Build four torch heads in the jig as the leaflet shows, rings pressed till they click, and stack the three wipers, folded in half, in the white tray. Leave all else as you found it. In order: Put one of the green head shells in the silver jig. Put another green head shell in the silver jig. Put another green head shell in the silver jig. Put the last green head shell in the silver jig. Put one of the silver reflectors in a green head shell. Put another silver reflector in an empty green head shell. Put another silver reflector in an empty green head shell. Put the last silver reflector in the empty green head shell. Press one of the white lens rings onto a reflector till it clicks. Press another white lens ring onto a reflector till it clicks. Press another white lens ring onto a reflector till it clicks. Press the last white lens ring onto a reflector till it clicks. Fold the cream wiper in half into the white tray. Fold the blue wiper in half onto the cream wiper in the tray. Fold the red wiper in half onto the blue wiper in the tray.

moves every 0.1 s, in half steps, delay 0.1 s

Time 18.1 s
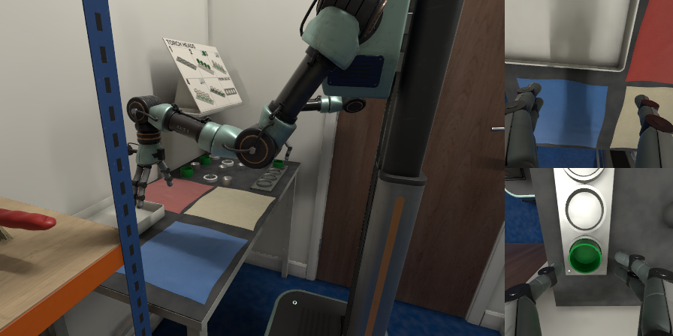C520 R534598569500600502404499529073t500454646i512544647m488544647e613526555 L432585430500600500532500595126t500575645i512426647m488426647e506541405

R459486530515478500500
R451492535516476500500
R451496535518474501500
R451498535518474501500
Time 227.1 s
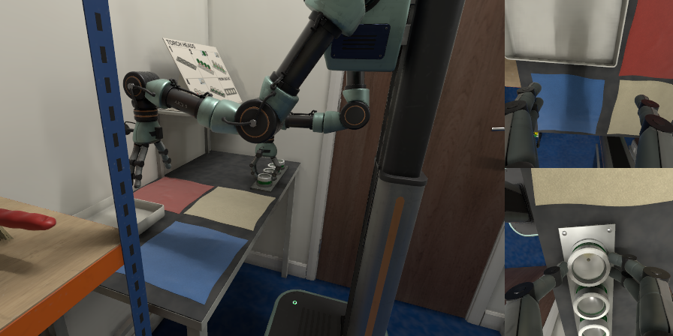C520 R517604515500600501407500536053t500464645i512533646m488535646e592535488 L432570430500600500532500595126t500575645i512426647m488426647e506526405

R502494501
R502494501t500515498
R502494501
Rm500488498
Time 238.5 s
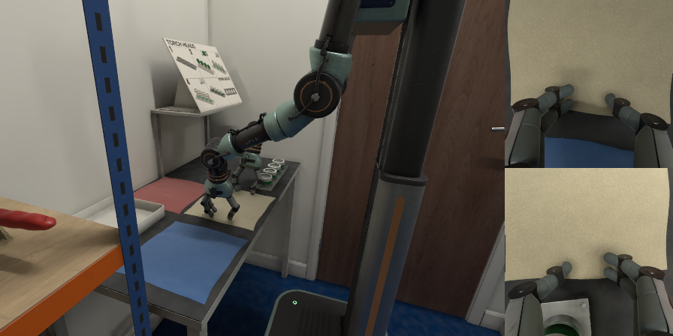C520 R497611496482595474408493538043t500468645i512528647m488528646e571511497 L479611447502596528594508467042t500531645i512472647m488472647e537511404

Rt500505500i500495500m500495500 Lt500495500i500505500m500505500
Ri500495500m500495500 Lt500495500i500505500m500505500
Ri500495500m500495500 Lt500494500i500505500m500505500
Rt500501500i500495500m500495500 Li500505500m500505500
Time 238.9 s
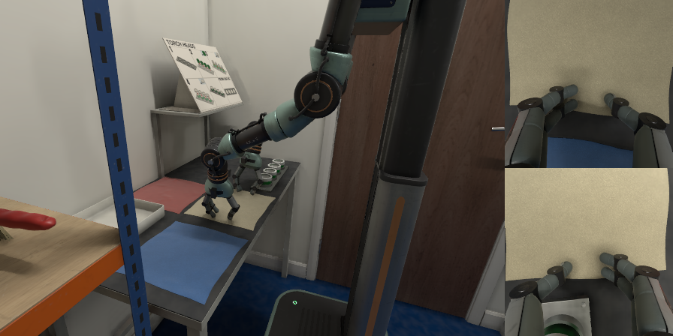C520 R497611496482595474408493538038t500468646i512522647m488524647e571511497 L479611447503596528594507467035t500530646i512478647m488478647e537511404

R498506499i500495500m500494500 Lt500494499i500505500m500505500
R498506499t500501500i500495500 Lt500493499i500505500m500505500
Rt500501500i500495500m500493499 Li500505500m500505500
Rt500501500i500495500m500493499 Li500505500m500505500
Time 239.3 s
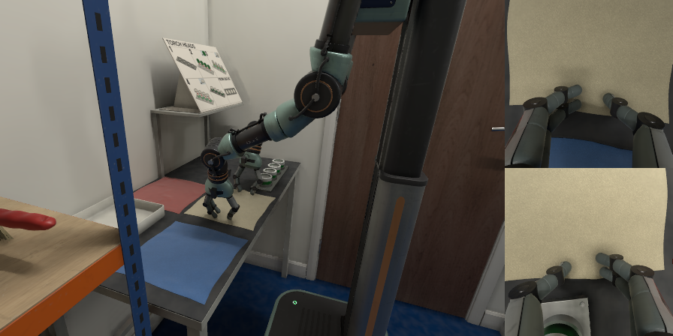C520 R497611497482595474408492538036t500466646i512517647m488522647e571511497 L479611447503596528594507467028t500528646i512483647m488483647e537511404

Rt500501500i500495500m500493499 L496502501t500494500i500505500m500505500
Rt500501500i500495500m500493499 Li500505500m500505500
Rt500501500i500495500 Lt500495500i500505500m500505500
Ri500495500m500494500 Lt500494500i500505500m500506500
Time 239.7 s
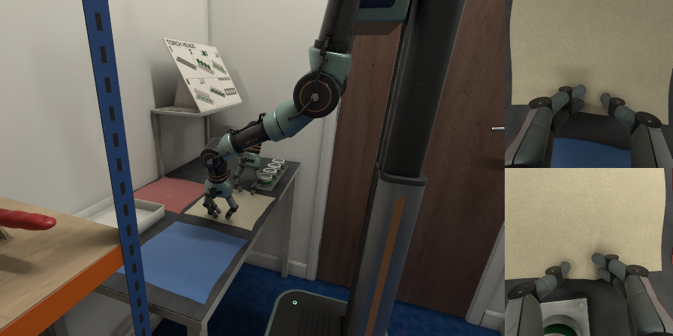C520 R496611497482595475408492538032t500465646i512511647m488518647e571511497 L478611447502596528594508467019t500525646i512489647m488488647e537511404

Rt500501500i500495500m500494500 Lt500493499i500505500m500506499
Rt500501500i500495500 Lt500494500i500505500m500506500
R505506497t500501500i500494500m500499499 Lt500494500i500505500m500506500
Rt500501500i500494500 Lt500495500i500505500
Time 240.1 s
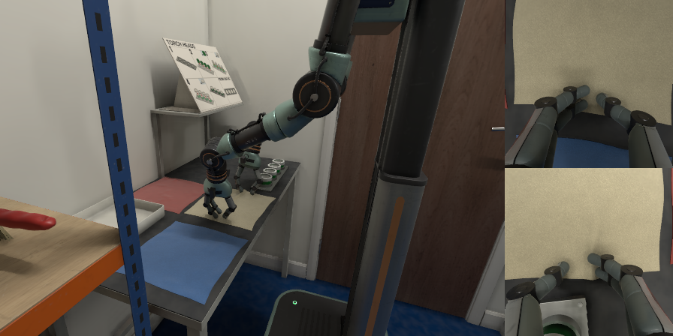C520 R496611497481595475408492538030t500463646i512506647m488516647e571511497 L477611448501596528594509467008t500518646i512494647m488492647e537510404

R505504497t500509498i500495497m500492497 L507502498t500494500i500505500m500507500
R505502497t500520495i500488493m500482494 L509502498t500494500m500507499
Rt500531490i500482488m500475490 L509502498t500494500
Rt500528490i500482489m500477490 L509502498t500494500
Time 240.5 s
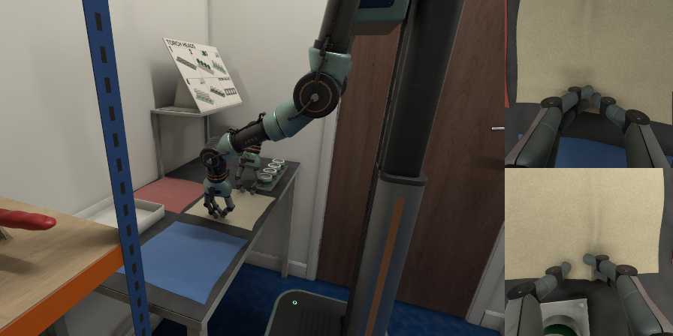C520 R496611497481595475408492538017t500471644i512498644m488511645e571511496 L477611448501596529594509467000t500511646i512499647m488494648e537511404

R502496499t500519493i500486493m500483493 Lt500494499
Rt500494506i500509507m500508508 Lt500494499
Rt500494506i500509506m500509508 Lt500497499i500502499
Rt500496504m500506506 Lt500487493i500511494m500513494
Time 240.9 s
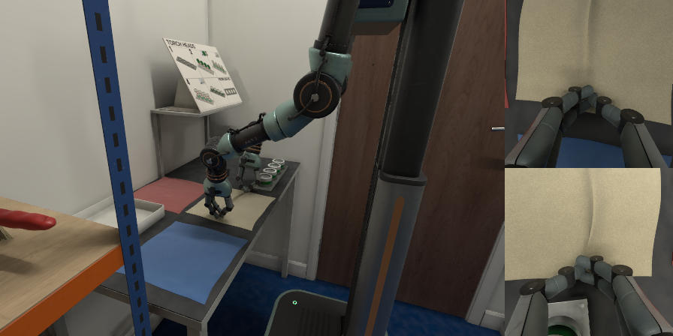C520 R497611496481595475408492538000t500486641i512492642m488494641e572511496 L477611448501596528594509467000t500507646i512498648m488497648e537511404

Rt500501501 Lt500477486i500519489m500521489
Rt500504500 Lt500471480i500525485m500526484
Rt500504500 Li500523486
Rt500504500 Lt500475483m500522486
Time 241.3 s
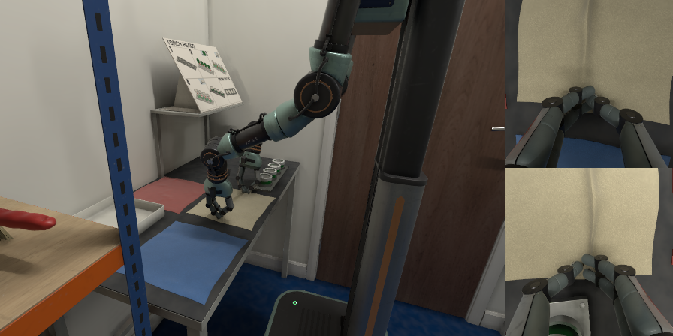C520 R497611496481595475408492538000t500484645i512498646m488498645e572511496 L478611447501596528594508467000t500503644i512501646m488501646e537511404

Rt500504500 Lt500478485
Rt500504500 Li500518488
Rt500505500
Rt500505500 Lt500506503i500492502m500492502
Rt500505500
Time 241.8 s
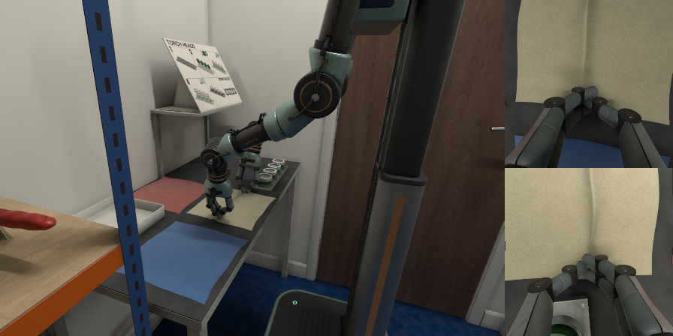C520 R497611496481595475408492538000t500488646i512499646m488498645e572511496 L478611447502596528594508467000t500500642i512504644m488504644e537511404

Rt500506499
Rt500507499 Lt500477484i500522487m500523487
Rt500507499 Lt500477484i500523487
Rt500507499 Lt500478485m500522488
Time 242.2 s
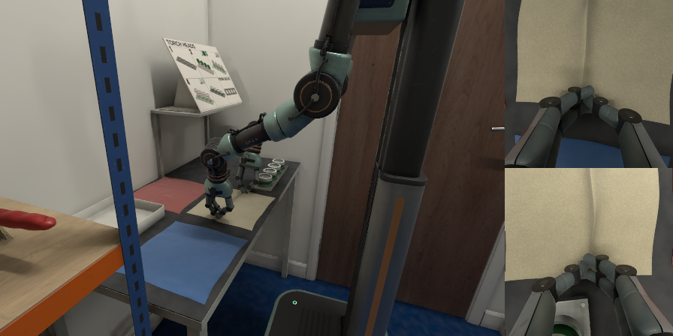C520 R497611496481595475408492538000t500491647i512500646m488499646e572511496 L478611447502596528594508467000t500500643i512500645m488500645e537511404

Rt500509496i500495498m500497499 Li500519489
Rt500520489i500486493m500488494
Rt500529481i500478487m500480488 Lt500506503i500494502m500494502
Rt500530479i500477486m500478487 Li500492502m500492502
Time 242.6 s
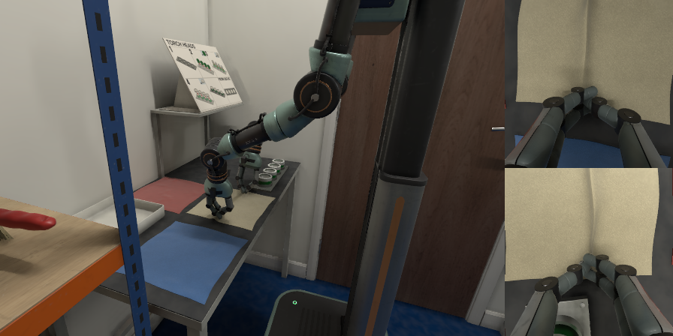C520 R497611496481595475408492538000t500495646i512499646m488499646e572511496 L478611447502596528594508467000t500499642i512504644m488504645e537511404

Rt500528481 Li500493502m500493502
Ri500481488 Lt500477484i500522487m500522487
Lt500477484
hold
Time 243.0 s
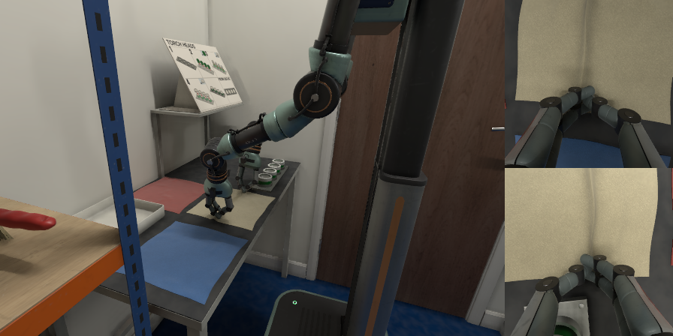C520 R496611496481595475408492538000t500497644i512496645m488498645e572511496 L478611447502596528594508467000t500499642i512502645m488502645e537511404

Lt500479485i500519489
hold
Lt500506503i500494502m500494502
Li500493502m500493502
Rm500480488 L502496499i500493502m500493502
R504500501 Lt500477484i500523487m500522487
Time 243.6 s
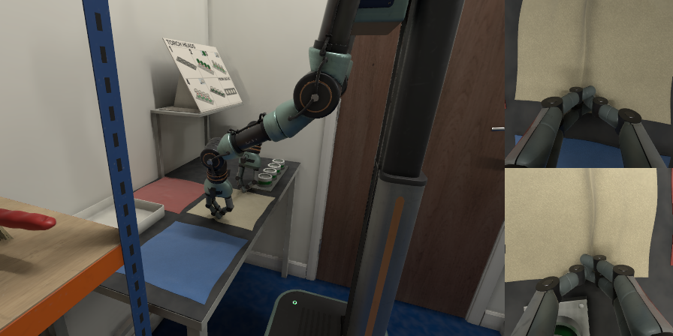C520 R496611496481595475408492538000t500498644i512496645m488498645e572511496 L478611447502596528594508467000t500501643i512500646m488500646e537511404

R504496501 L502494501
R504492501498502499500 L502490501
R504486501 L502484501502500501500i500519488m500519489
R502484501499500502500t500523484 L501482498t500506503i500494502m500494502
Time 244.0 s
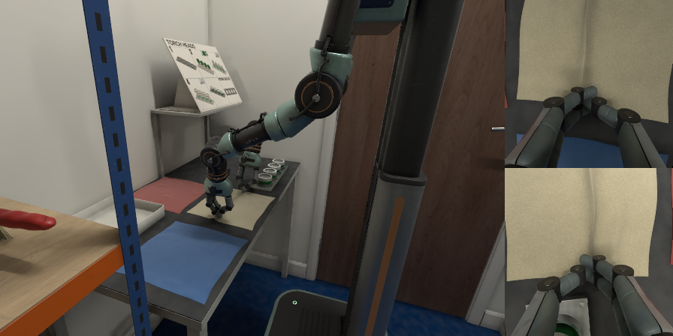C520 R497610496481595474408492538000t500500643i512495644m488495644e572511496 L478610447502596528594508467000t500499642i512504645m488503644e538511404

R501484498 L501484498i500492502m500493502
R500484500498500501500i500483489m500483489 L502486499
R502488501 L502488501t500502501i500498500m500498500
R502494501t500495503i500509503m500509503 L502492501t500494497i500505497m500506497
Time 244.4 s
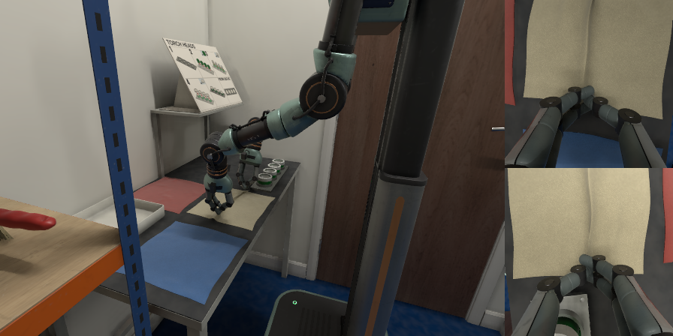C520 R497607496480594473408492539000t500500643i512495644m488495644e574511495 L478607447501596529594509467000t500501643i512499646m488499646e541511403

R501496498 Lt500492496i500508496m500508496
Rt500495502i500508502 Li500507496
Lt500495497i500506497m500506497
Lt500496498i500504498m500504498
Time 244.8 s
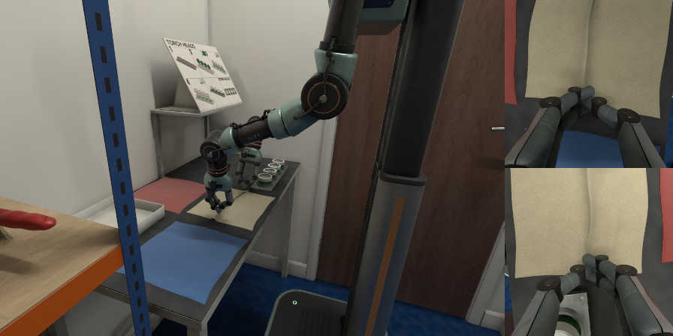C520 R497606496480594473408492539000t500499644i512499645m488499645e575511495 L478606447502596529594509467000t500499642i512500645m488500645e541511403

Li500505498m500505498
Rt500499501i500502501m500502501 Lt500494497m500506497
Rt500499500m500502500 Lt500495498m500505498
Lt500497498i500503498m500503498
Rt500496502i500504502m500504502 Lt500498499
Rt500504498i500498499m500498499 Lt500499500i500501499m500502499
Rt500505497i500497498m500497498 Lt500494497i500506497m500507497
Rt500499501i500502501m500502501 Lt500493496i500507496
Rt500501499i500499500m500500501 Lt500496498i500504498m500505498
Rt500505497i500497499m500497499 Lt500497498m500503498
Rt500498501i500502501m500502501 Li500504498m500504498
Ri500503501m500503501 Lt500496498
Rt500499501i500502501m500503501 Lt500493496i500507497m500507496
Rt500498501i500503501m500503501 Lt500492496m500508496
Rt500497501m500503501 Lt500493496m500507496
Rt500496502i500504502m500504502 Lt500494497i500506497m500506497
Rt500498501i500502501m500502501 Lt500495498i500505498m500505498
Rt500500499i500501501m500501501 Lt500495497i500505497
Rt500496501i500503501m500503501 Lt500496498i500504498m500504498
Rt500497501 Lt500499500i500502499m500502499
Rt500503498i500499499m500499499 Lt500497498i500504498m500504498
Rt500507496i500496498m500496498 Lt500497498i500503498
Rt500508496i500495498m500495498 Lt500499499i500502499m500503499
Rt500510495i500493497m500494497 Lt500495497i500505497m500505497
Rt500508496i500495498m500496498 Lt500492496i500508496m500508496
Rt500502499i500499500m500499500
Rt500499500i500502501m500502501 Lt500490495i500509496m500509496
Lt500494497i500506497m500506497
Rt500499500m500502501 Lt500496498i500504498m500504498
Rt500503499i500499500m500499500 Lt500499499i500502499m500502499
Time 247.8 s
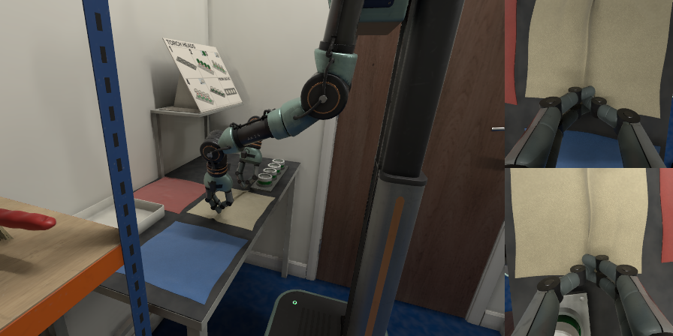C520 R497606496480594473408492539000t500500643i512499645m488499645e575511495 L478606447502596529594509467000t500499643i512500645m488500645e541511403

Rt500504498i500498499m500498499 Lt500498499
Rt500503498i500499499m500499499 Lt500497498i500504498m500504498
Rt500497501i500504501m500504501 Lt500494497i500506497m500506497
Rt500501500i500501501m500501501 Li500505497
Rt500509495i500494497m500495497 Lt500494497i500506497
Ri500494497m500494497 Lt500495497i500505497m500505497
Rt500499501i500502501m500502501 Lt500494497
Rt500502499i500499500m500499500 Li500506497m500506497
Ri500499500m500499500 Lt500492495i500508496m500508496
Rt500497501i500503501m500503501
Rt500496502i500504502m500504502
Rt500497501i500503501 Lt500491495i500508496m500508496
Rt500500499i500501501m500501501 Lt500490494i500509495m500509495
Rt500498501i500503501m500503501 Lt500490495i500509496
Rt500501500i500501500m500501500
Rt500503498i500499499m500499499
Rt500501499i500500501m500501500 Lt500496498i500504498m500504498
Rt500501499i500499500m500499500 Lt500498499i500502499m500502499
Rt500507496i500495498m500495498 Lt500499499
Rt500505498i500497499m500497499 Lt500497498i500504498m500504498
Rt500503499i500499500m500499500 Lt500495498m500505498
Rt500501499i500501500m500501500 Lt500493497i500507497m500507497
Rt500495502i500505502m500505502 Lt500494497i500506497m500506497
Ri500505502m500505502 Lt500501500i500501499m500501499
Rt500504498i500498499m500498499 Lt500503501i500499500m500499500
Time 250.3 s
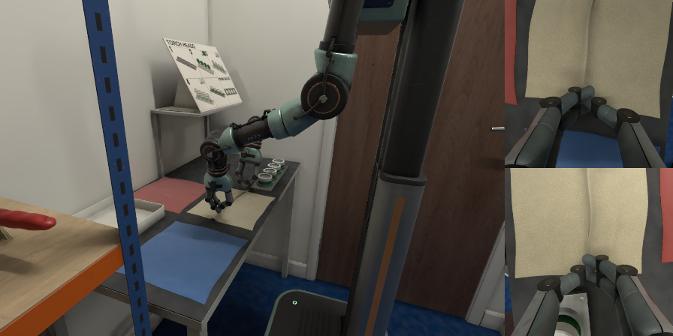C520 R497606496480594473408492539000t500499643i512500645m488499645e575511495 L478606447502596529594509467000t500499643i512500645m488500645e541511403

Lt500499500i500501499m500502499
Rt500503498i500499499m500499499 Lt500492496i500508496m500508496
Rt500502499
Rt500503498i500499499m500499499 Lt500496498i500505498m500505498
Rt500508496i500495498m500495498 Lt500499499i500502499m500503499
Rt500509495i500494497m500494497 Lm500502499
Lt500499500i500502499
Rt500504497i500497499m500497499 Lt500496498i500504498m500504498
Rt500505497 Lt500495498i500505498m500505498
Lt500498499i500503499m500503499
Rt500507496i500496498m500496498
Rt500505497i500497498m500497498 Lt500502501i500499500m500499500
Lt500503501
Rt500507496i500496498m500496498 Lt500502501
Rt500510494i500494497m500494497 Lt500497499i500504498m500504498
Ri500493497 Lt500494497i500506497m500506497
Ri500494497 Lt500495497
Rt500509495 Lt500499500i500502499m500503499
Rt500508496i500495498m500495498 Lt500498499i500503498m500504498
Lt500496498i500504498m500505498
Lt500499500i500502499m500502499
Rt500503499i500499500m500499500 Lt500498498i500503498m500503498
Rt500500499i500501501m500501501 Lt500498499i500503499
Rt500498500i500502501m500502501
Rt500496502i500504502m500504502 Lt500490494i500509495m500509495
Rt500503498i500499499m500499499 Lt500493496i500507496m500507496
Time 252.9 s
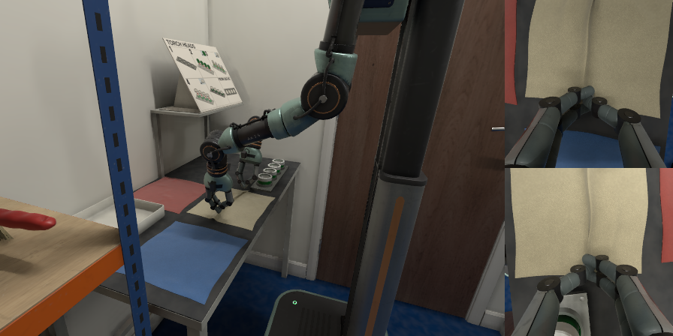C520 R497606496480594473408492539000t500499643i512499645m488499645e575511495 L478606447502596529594509467000t500499642i512500645m488500645e541511403

Rt500505498i500498499m500498499 Lt500494497i500506497m500506497
Rt500501500i500501501m500501501 Lt500491495i500509496m500509496
Rt500505498i500498499m500498499
Rt500499500i500501501m500501501 Lt500493496i500507497m500507497
Rt500495502i500505502m500505502 Lt500496498i500504498m500504498
Lt500497499i500503499m500503499
Rt500497501i500503501m500503501 Lt500497499
Rt500498501 Lt500498499i500502499m500502499
Rt500499500i500502500m500502500 Lt500503501i500499500m500499500
Rt500501499i500501500m500501500 Lt500504502i500498501m500498501
Rt500503498i500499499m500499499 Lt500500501i500501499m500501499
Rt500509495i500493497m500493497 Lt500497499i500504498m500504498
Rt500511494i500492496m500492496 Lt500501500i500501499m500501499
Rm500493497 Lt500505502i500498501m500498501
Rt500507496i500496498m500496498 Lt500502501i500500499m500500499
Rt500505497i500497499m500497499 Lt500496498i500505498m500505498
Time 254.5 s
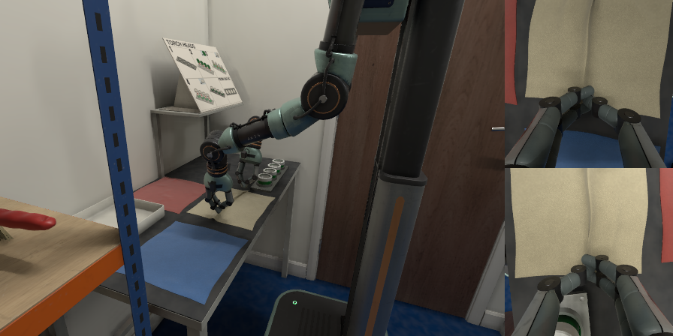C520 R497606496480594473408492539000t500500643i512499644m488499644e575511495 L478606447502596529594509467000t500499643i512500645m488500645e541511403

Li500505498
Rt500506497 Lt500493497i500507497m500507497
Rt500505498i500497499m500497499 Lt500498499i500503498m500503498
Rt500504498i500498499m500498499 Lt500501500i500500499m500501499
Rt500500499i500501500m500501500 Lt500504501i500498500m500498500
Rt500497501i500503501m500504501 Lt500495497i500505497m500505497
Rt500501499i500501500m500501500 Lt500487493i500512494m500512494
Rt500511494i500493497m500493497 Lt500484490i500515492m500515492
Rt500512493i500492496m500492496 Lt500487493i500512494m500512494
Rt500510495i500493497m500493497 Lt500493496i500506497m500507497
Rt500505498i500497499m500497499 Lt500494497i500505498m500505498
Rt500504498i500498499m500498499 Lt500496498i500504498m500504498
Rt500499500i500501501m500501501 Lt500497499i500503499m500503499
Rt500497501i500503501m500504501 Lt500499499i500502499m500502499
Rt500499500i500502501m500502501 Li500502499m500502499
Rt500502499i500500499m500500499 Lt500502501i500500499m500500499
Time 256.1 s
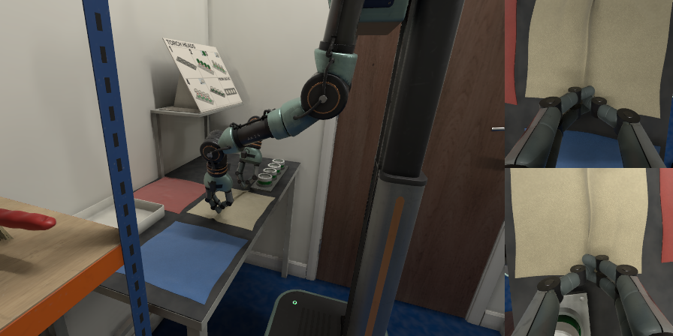C520 R497606496480594473408492539000t500500643i512499645m488499644e575511495 L478606447502596529594509467000t500500642i512500645m488500645e541511403

Rt500506497i500497498m500497498 Lt500497499i500503498m500504498
Rt500507496i500496498m500496498 Lt500493497i500507497m500507497
Rt500509495i500494497m500494497 Lt500492495i500508496m500508496
Rt500508495 Lt500496498i500505498m500505498
Rm500494498 Lt500501500i500501499m500501499
Ri500495498m500495498 Lt500498499i500503499m500503499
Ri500494498 Li500503498m500503498
Rt500506497i500496499m500496499 Lt500493497i500506497m500506497
Rt500505498i500497499m500497499 Lt500495497i500505497m500505497
Rt500502499i500499500m500499500
Rt500496502i500504502m500505502 Lt500497498i500504498m500504498
Rt500495502i500505502 Lt500492496i500507496m500507496
Ri500505502m500505502 Lt500490494i500509495m500509495
hold
Rt500497501i500503501m500503501 Lt500491495i500508496m500508496
Lt500490494i500509495m500509495
Rt500498501i500502501
Rt500501499i500499500m500499500
Rt500502499 Lt500489494i500510495m500510495
Rt500501499i500501500m500501500
Rt500499501i500502501m500502501
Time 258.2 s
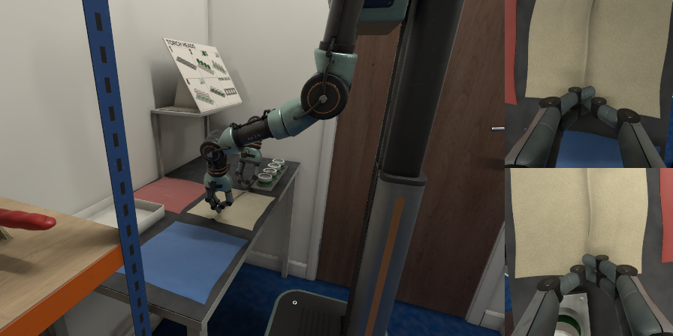C520 R497606496480594473408492539000t500499643i512499645m488499645e575511495 L478606447502596529594509467000t500499642i512500645m488500645e541511403

Lt500493496i500507497m500507497
Rt500503498i500498499m500498499 Lt500494496i500506497m500506497
Rt500497501i500503501m500503501 Lt500495497i500505497m500505497
Rt500495502i500504502m500505502 Li500505498m500505498
Rt500503499i500499500m500499500 Lt500492495i500507496m500507496
Rt500504498i500498499m500498499 Lt500491495i500508496m500508496
Rt500501500i500501500m500501500 Lt500492496i500507496 B493501500
Rt500495502i500505502m500505502 Lt500490495i500509496m500509496 B482502500
Rt500498501i500503501m500503501 Lt500492495i500508496m500508496 B470503500
Rt500499500i500501501m500501501 Lt500494497i500506497m500506497 B458504501
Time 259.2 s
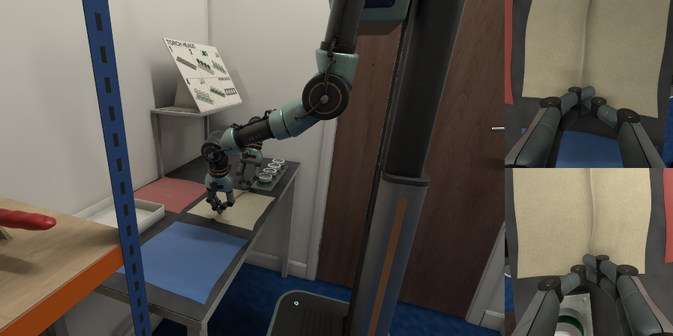C520 R499607496481594473408492539000t500500644i512500645m488500645e578511494 L480607446502596529594508467000t500498642i512500645m488500645e544511402

Rt500501499i500499500m500499500 L509494496502500501500t500498499i500503499m500503499 B448505501
Lt500497498i500504498m500504498 B441506501
Rt500499500i500501500m500501500 Lt500498499i500503499m500503499 B438507500
Lt500499499i500502499m500502499 B437507500
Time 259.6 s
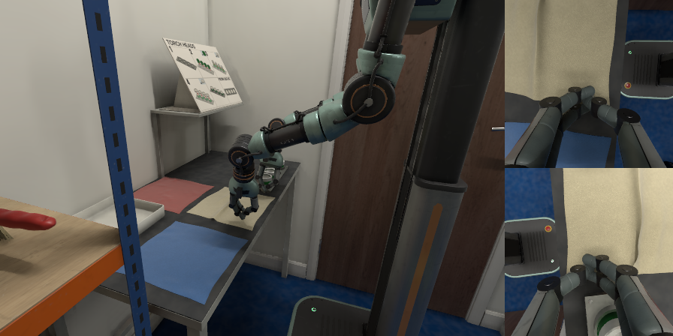C520 R519606486480594473408492538000t500500643i512499645m488499645e598511485 L501606437502595530594509467000t500499643i512500645m488500645e564511393

Rt500501499i500501500m500501500 Lt500497498i500503498m500503498 B439506501
Rt500507496i500496498m500496498 Lt500498499 B444505501
Rt500510495i500494497m500494497 Lt500494497i500506497m500506497 B449505500
Rt500510495i500493497m500493497 Lt500490494i500509495m500509495 B458504500
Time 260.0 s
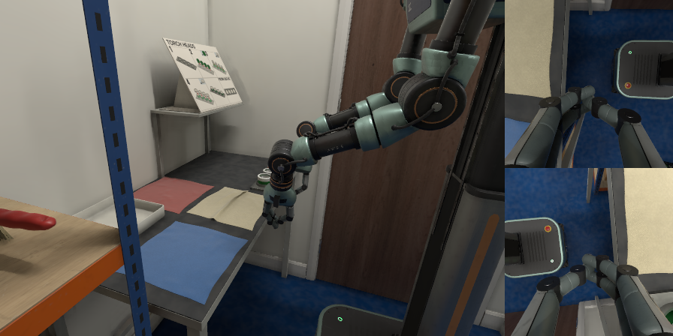C520 R543606474480594473408492538000t500500643i512499644m488499644e621511474 L525606425502595530594509467000t500499642i512500645m488500645e587511382

Rt500508495i500495497m500495497 B469503501
Rt500504498i500498499m500498499 Lt500492495i500507496m500508496 B482502500
Rt500502499i500499500m500499500 Lt500489494i500509495m500509495
Rt500507496i500496498m500496498 Li500510495m500510495
